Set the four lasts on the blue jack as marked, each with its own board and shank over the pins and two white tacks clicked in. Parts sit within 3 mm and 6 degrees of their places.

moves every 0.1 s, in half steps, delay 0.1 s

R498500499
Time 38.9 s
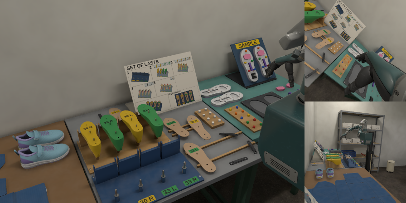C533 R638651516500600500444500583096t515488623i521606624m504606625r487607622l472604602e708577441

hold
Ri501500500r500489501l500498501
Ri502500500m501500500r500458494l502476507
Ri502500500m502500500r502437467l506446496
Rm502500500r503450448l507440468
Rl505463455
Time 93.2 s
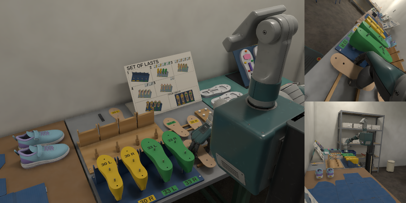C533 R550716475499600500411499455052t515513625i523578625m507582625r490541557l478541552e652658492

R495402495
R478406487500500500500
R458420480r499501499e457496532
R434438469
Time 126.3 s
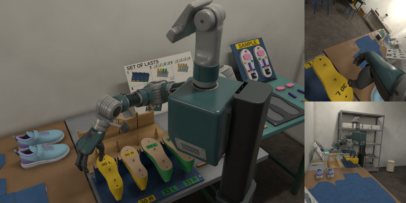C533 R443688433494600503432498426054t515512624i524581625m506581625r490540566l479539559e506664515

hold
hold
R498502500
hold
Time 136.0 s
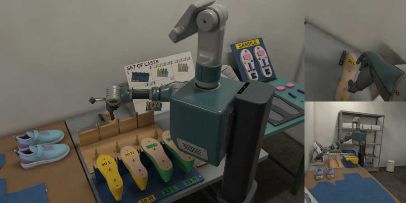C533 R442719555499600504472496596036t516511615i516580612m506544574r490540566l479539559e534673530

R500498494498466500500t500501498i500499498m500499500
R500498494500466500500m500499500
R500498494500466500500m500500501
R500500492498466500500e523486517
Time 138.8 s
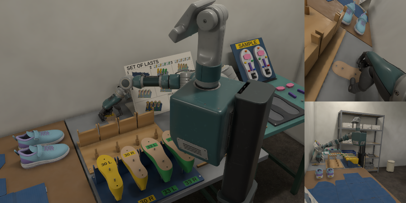C533 R443722551500600500404500473032t516514608i516579609m506544575r490540566l479539559e545663539

R502526500502490500500
R501520496
R501516498
R501514498500500500500
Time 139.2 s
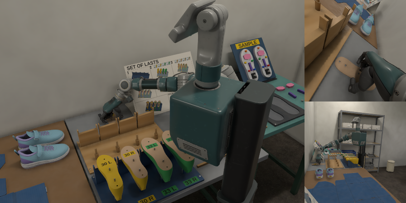C533 R443728551500600500407500464032t516514608i516579609m506544575r490540566l479539559e542666538

R501508498
hold
hold
Rt500503499i500497499
Rt501505498i501495499
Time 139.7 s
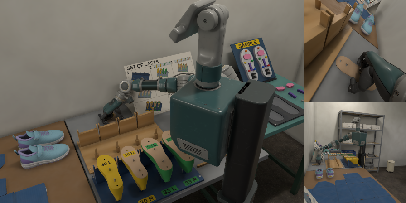C533 R444729551500600500407500464032t516515608i516579609m506544575r490540566l479539559e541666537

hold
Rt501505499i501495500
Rt500502500i500498500m500500499
Rt500505499i501495499m500500497r500500498l500500499
Rt500508498i501492498r500500497l500500497
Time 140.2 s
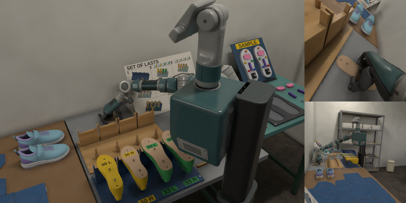C533 R443730551500600500407500464027t516518607i516576607m506544575r490540566l479539559e541666537

Rm500500497r500500497
Rt500508498m500500497r500500497l501500497
Rm500500497r500500497
Rm500500497r500500497l501501498
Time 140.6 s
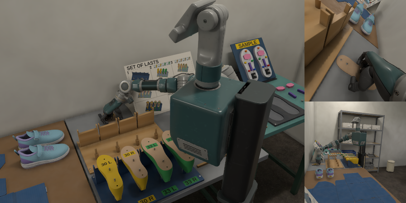C533 R444730551500600500407500464027t516518607i516576607m506544571r490540562l479539556e542666537

Rm500500497r500500497l500500498
hold
R501500496m500500497r500501497l500500498
R501488496
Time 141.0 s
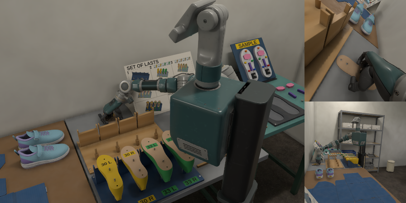C533 R444730551500600500407500464027t516518607i516576607m506544567r490540559l479540554e541666537

R501468498m500500497l500501498
R500442498
R501422498m500501498r499501499l500501499
R500410494
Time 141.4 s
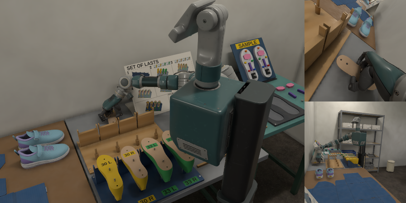C533 R444721551500600500407500464027t516519607i516576608m506544563r490541557l479541551e543664539

R502406485e509460520
R505412462500498500500i501491497r500502499l500501500
R509422438
R512440416
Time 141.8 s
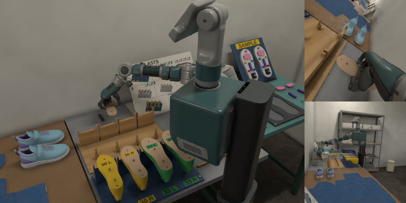C533 R444702546500600501407500463027t516519607i516576608m506545563r490542556l478542551e546656543

R511450406500498500500
R514462401
R513468398500498500500
R512474396
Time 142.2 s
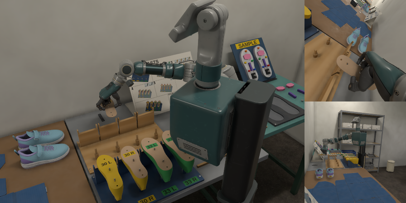C533 R447692526499600501407500462027t516519607i516576608m506545563r490543556l478542551e550654545

R512478396500498500500
R514482395e485500498
R514486393500498500500
R514488395500496500500
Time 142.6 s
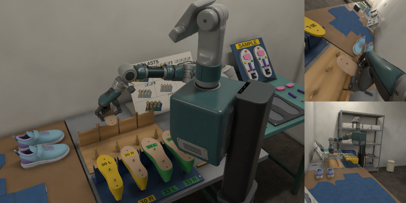C533 R450687503499600501408500461027t516519607i516576608m506545563r490543556l478542551e547654544

R514490393
R514492393500498498500
R514496393
R514496393500498500500
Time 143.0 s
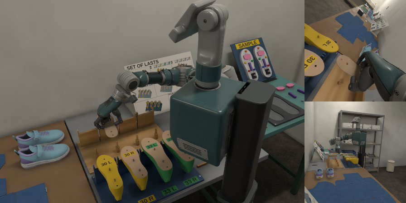C533 R453685481500600501409500460027t516519607i516576608m506545563r490543556l478542551e539657541

R516500393
R516502393500498500500
R514506393500496500500
R514510395
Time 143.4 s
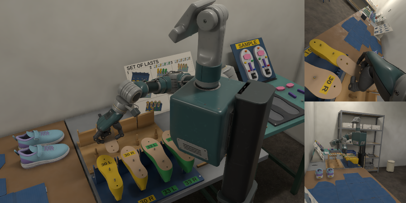C533 R456685458499600501409500458027t516519607i516576608m506545563r490543556l478542551e526661533

R515514397502498500500
R514520401
R511526413500498502500e457520445
R509530440e478518464
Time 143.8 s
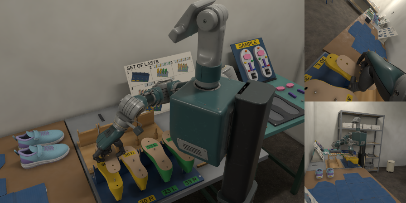C533 R459689436499600502410500457027t516519607i516576608m506545563r490543556l478542551e513666521

R506528467
R503518487
hold
hold
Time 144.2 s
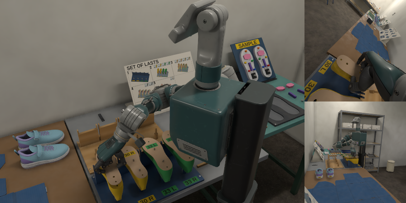C533 R460694430499600501410499457027t516519607i516576608m506545563r490543556l478542551e510670515

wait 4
R502502500
hold
R501500498
hold
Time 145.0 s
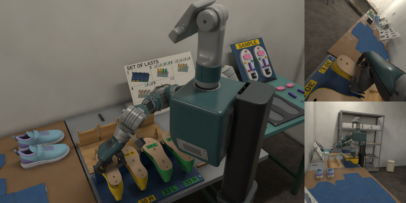C533 R460694430499600501410499457027t516519607i516576608m506545563r490543556l478542551e511670515

hold
R500502498
R500504498
R501506498499498502500
R501506498
R502506500499498502500
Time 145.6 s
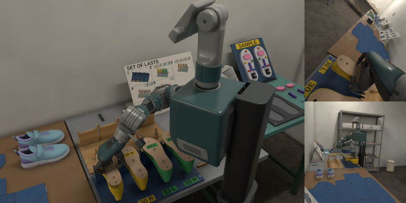C533 R460695430498600501410498456027t516519607i516576608m506545563r490543556l478542551e511670516

R502508500
R501510498
R501510498
R500510498
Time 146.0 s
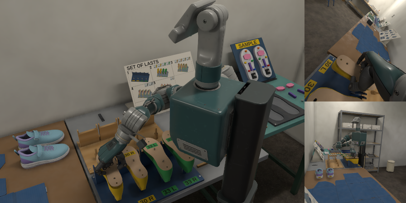C533 R460696430497600500411497455027t516519607i516576608m506545563r490543556l478542551e513671516

R500510498
R501508498
R501508498
R501508496
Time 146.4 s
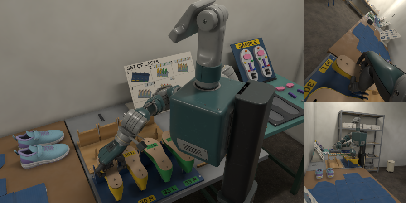C533 R460699430497600500411497455027t516519607i516576608m506545563r490543556l478542551e514672516

hold
R501500498
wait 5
Rt499506498i501493498
Rt500502499i501497499
Rt500499500i500501500
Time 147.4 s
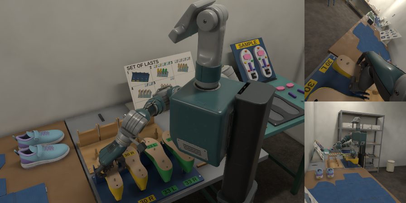C533 R460699430497600500411497455027t516519607i516577608m506545563r490543556l478542551e514673516

hold
Rt499498501i499502501
Rt499495504i499504504m500499503r500498502l500499502
Rm500499506r500499504
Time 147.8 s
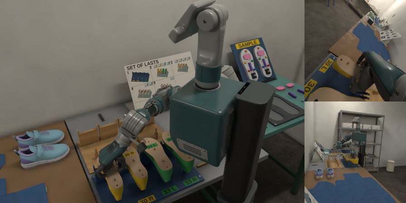C533 R460699430497600500411497455030t516517607i516578608m506545563r490543556l478542551e514673516

Rm500500506r500497505l501498505
R500498498m500500506r500499506l501499503
R500482498m500500506
R500466500t501502497i501498497r500500505l501499504
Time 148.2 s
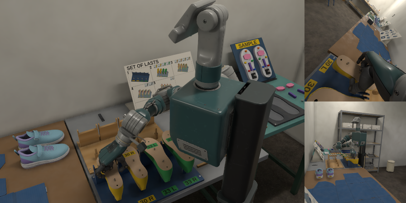C533 R460699430497600500411497455035t515513611i515581611m506544571r490540562l478540556e514673516

R495462520500504500500t501508496i501492496
R489466544500508500500t501511496i501489497m500500501
R483474570500510498500t500501500i500499499l500500501
R477482588500514498500t500499500i500499500
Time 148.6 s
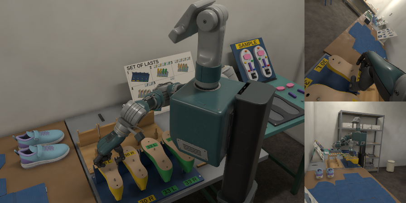C533 R458691437497600500409497459022t516521607i517572608m506544574r490540566l479539559e514669519

R476488597500516500500t500501500i500496500
R476494597500516500500i501495500
R476498597500516500500t501504499
R474500598502516500500t500501499i500499499
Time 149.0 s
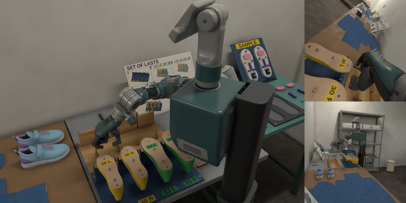C533 R453689459498600500405498470020t516522607i517570608m506544574r490540566l479539560e524665530

R474502598502516500500t500504498i500496498m500500498r500500498l500500499
R474504598500516500500t500502500i500499500m500500501r500500499l501500500e540480529
R476508597500516500500t500501500i500498500m500500499l500500499
R476508597500516500500i500502501m500500501r500500501l500500501
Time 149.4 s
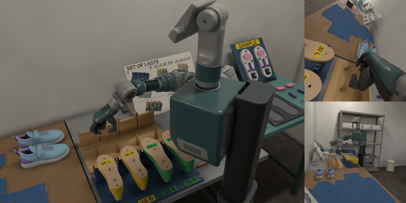C533 R447690481498600500402498481016t517525606i517568607m506543574r490540565l479539559e533661537

R476510597502516500500
R476512597502516500500
R475514595500516500500t501500501
R475514595500516500500
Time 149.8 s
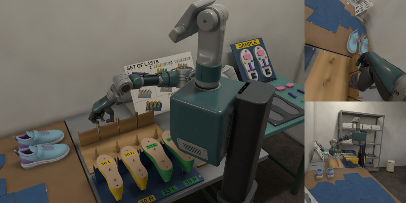C533 R441693503499600500400499493017t516525606i517569608m506543574r490540566l479539560e539659540

R475516595500516500500
R475520595500516500500
R475522595502516500500
R477524595502516500500e492492500
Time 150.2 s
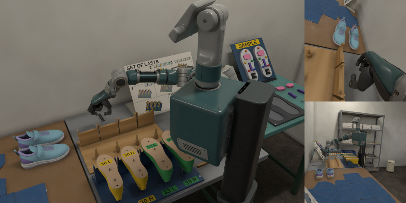C533 R436697525500600500400500505017t517525607i517569608m506544574r490540566l479539560e541658541

R476528593500516502500
R476532591500514502500
R477540587502514500500
R478546584502514500500
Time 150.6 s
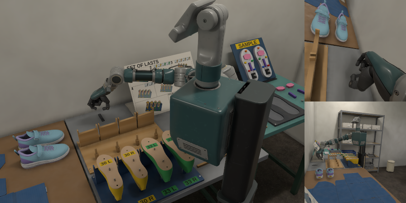C533 R430704546500600499401500516017t517525607i517569608m506544574r490540566l479539560e538657540

R482556573502512500500
R486562557502510501500
R491554535500508502500
R497540513
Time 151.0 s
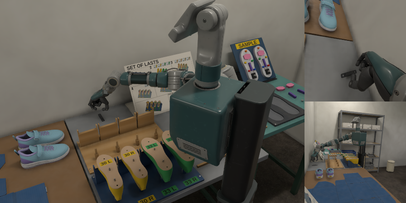C533 R426717561501600500403501525017t517525607i517569608m506544574r490540566l479539560e531659536

R500522500
hold
R499498496502500500500
hold
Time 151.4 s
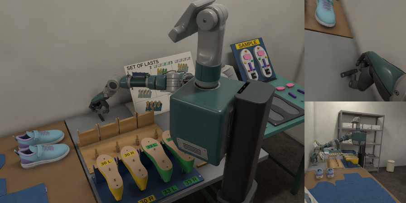C533 R426721562500600499403500526017t517525607i517569608m506544574r490540566l479539560e529661535

R501500496
R501510498
R501522498
R501530496
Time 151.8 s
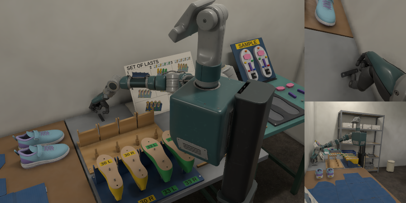C533 R426722562500600500403501526017t517525607i517569608m506544574r490540566l479539560e528662534

R501530496502500500500
R501522498
R501514498
R501512496
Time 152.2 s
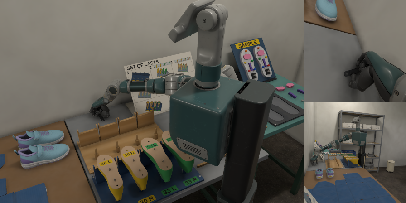C533 R426728562501600500403501525017t517525607i517569608m506544574r490540566l479539560e527664532

R501510496
R501508498
hold
hold
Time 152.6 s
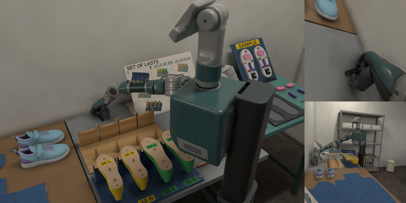C533 R426729562500600500403500526016t517525606i517569608m506544574r490540566l479539560e526664531

Rt499499501
Rt500501501i500498500
Rt500504501i500495500
R503506497
Rt500498501i501495500
Rt500498501i500499500
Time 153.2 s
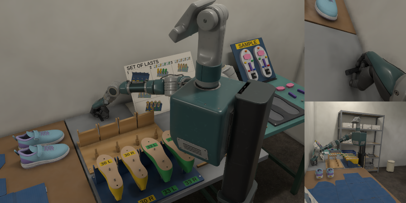C533 R426730562500600500403500525012t517528605i517566608m506543574r490540566l479539560e526664531

R503506497500500500500t500501500i500497499m500500498r500500498l500500498
Rt500504500i500496498m500500497r500500497l501500497
Rm500500497r500500497
Rt501505500i501494498m500500497r500500497l501501497
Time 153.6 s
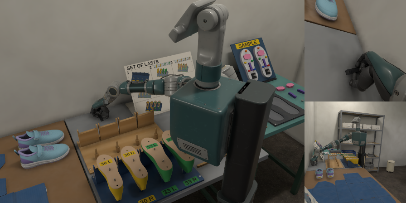C533 R426730562500600500403500525010t517529605i518564607m506544572r490540564l479539558e526665531

Ri501494498m500500497r500500497
Rt501504500m500500497r500500497l500500498
Rt501504500i501494498m500500497r500500497l500500498
Rt501504500m500500497l500500498
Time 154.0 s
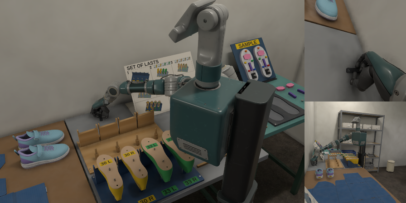C533 R426730562500600500403500525007t517531604i518562607m506544568r490540561l479540555e526665531

Rt501504500m500500497r500501497l500501498
hold
Ri501494498m500501498l500501498
Rt501504500i501493498m500501498r500501499
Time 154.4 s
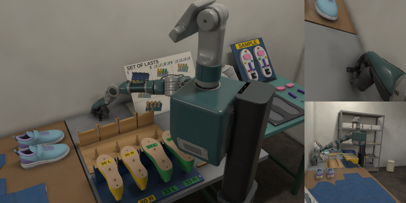C533 R426730562500600500403500525005t517533605i518562607m506544565r490541558l479540553e526665531

hold
hold
Rt501504499i501493497r499501499l500501500
R503506497
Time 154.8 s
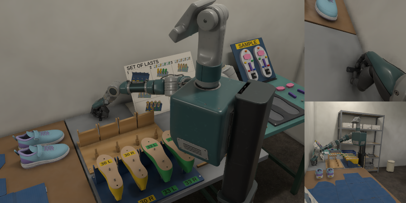C533 R426729562500600500403500525005t517533605i518561608m506545563r490541557l478541551e526665531

R501492496
R501474496
R501448489t501505499i501494498r500501500e514478521
R507430478500498500500
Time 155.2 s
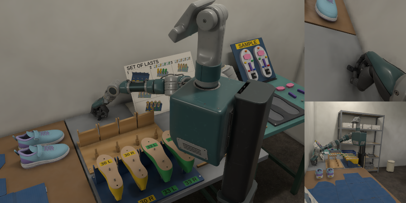C533 R425727562500600500403500525003t518533605i518559607m506545563r490542556l478542551e527664532

R513426453500494500500t500504499
R516426434500490500500t500503499i501498499
R516442434500492500500t499500502i500499502m500499511r500497510l501497508
R509472463498496500500t499501502i500498502
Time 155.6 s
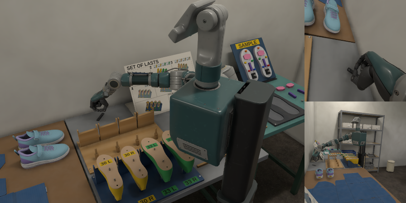C533 R428712554500600501402500521000t518539604i519553605m506545563r490543556l478542551e534659538

R503496487498498499500t499502502m500500509
Rt500504501l500500502
Rt500500499
R500500500t500500499
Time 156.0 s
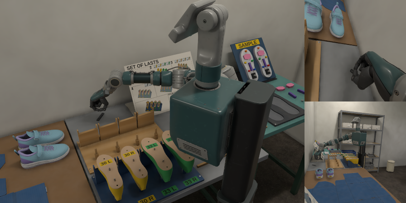C533 R429709549500600500402500520000t517540607i519552608m506544574r490540566l479539559e536659539

R497512513500504500500t500498499i499502499
R492526531500506500500t500494501i499507500
R486540549500508500500t500492500i498510500
R484544558502510500500
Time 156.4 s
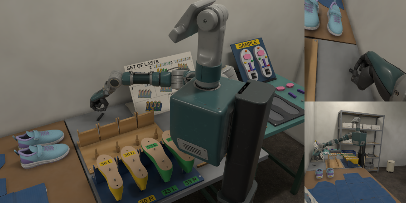C533 R428712553500600500402500522000t517538606i519555607m506544574r490540566l478539559e534660538

R487536547502508501500t500496500
R491524529500506502500i500502500
R497512513
hold
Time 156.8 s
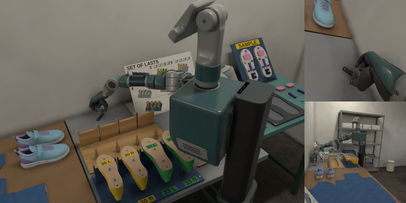C533 R425720563500600500404500527007t517531606i518563608m506544574r490540566l478539559e527661534

hold
R501498498502500500500
hold
R501500498
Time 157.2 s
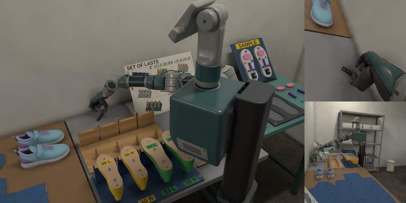C533 R425721564500600500404500528008t517531606i518563608m506544574r490540566l478539559e527661534

R501512498
R501526498
R501530498
R501528496
